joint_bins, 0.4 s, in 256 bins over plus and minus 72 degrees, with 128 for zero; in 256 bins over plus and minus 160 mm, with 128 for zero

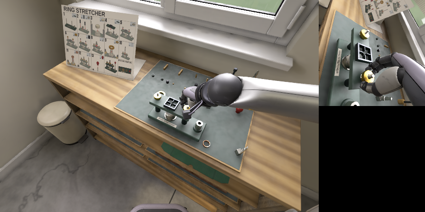R joints 142 56 47 131 82 52 -125, 436 -99 925, -1 -1 -100, 94 35 -2, 21, tips 12 23 104, 20 57 106, 5 57 105, -9 34 53. Torso joints 667. Base. Head 0 52. Camera 126 -2 1333, 62 0 -78, 0 -100 0

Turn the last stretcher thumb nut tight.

125 93 133 116 146 168 213 20 128 128 128 128 128 128 128 127 128 128 128 127 128 128 128 128 128 128
